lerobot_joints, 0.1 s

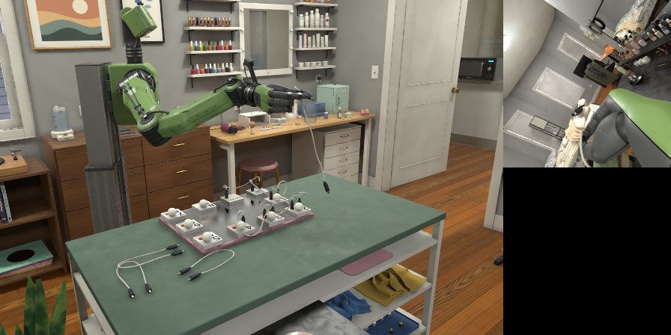R joints 31 67 78 -53 150, 561 -727 1292, 94 -34 1, -33 -93 -15, 0, tips 13 36 125, 16 57 126, 6 44 65, -10 42 59. Torso joints 733. Base. Camera 305 -1720 1415, 12 95 -29, 99 -13 -2
{"j1.pos": 31.4, "j2.pos": 67.0, "j3.pos": 78.4, "j4.pos": -53.1, "j5.pos": 149.5, "grip.pos": 0, "thumb_x.pos": 13.1, "thumb_y.pos": 35.7, "thumb_z.pos": 124.8, "index_x.pos": 15.8, "index_y.pos": 57.4, "index_z.pos": 126.1, "middle_x.pos": 6.5, "middle_y.pos": 43.8, "middle_z.pos": 65.5, "ring_x.pos": -10.2, "ring_y.pos": 42.0, "ring_z.pos": 58.7, "t1.pos": 732.8, "forward.pos": 0.0, "left.pos": 0.0, "turn_left.pos": 0.0}

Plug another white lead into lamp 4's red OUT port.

{"j1.pos": 31.4, "j2.pos": 67.0, "j3.pos": 78.4, "j4.pos": -53.1, "j5.pos": 149.5, "grip.pos": 1, "thumb_x.pos": 14.3, "thumb_y.pos": 45.2, "thumb_z.pos": 121.8, "index_x.pos": 16.9, "index_y.pos": 48.9, "index_z.pos": 123.7, "middle_x.pos": 6.4, "middle_y.pos": 44.0, "middle_z.pos": 65.1, "ring_x.pos": -10.1, "ring_y.pos": 42.0, "ring_z.pos": 58.8, "t1.pos": 732.9, "forward.pos": 0.0, "left.pos": 0.0, "turn_left.pos": 0.0}
